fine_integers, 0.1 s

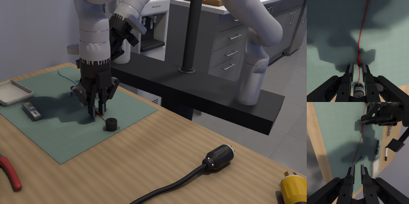R 518 -51 96, 64 -12 -76, 74 -15 65, 14. L 653 59 28, 0 0 -100, -94 35 0, 20. Camera 1126 512 418, -75 -44 -49, -54 84 7
51761,-5072,9550,19572,16071,6019,1400,65254,5871,2771,-17898,25805,-43,1998

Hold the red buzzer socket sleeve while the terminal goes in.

51791,-5058,9513,19580,16060,5998,1400,65235,5904,2759,-17918,25819,-28,2000
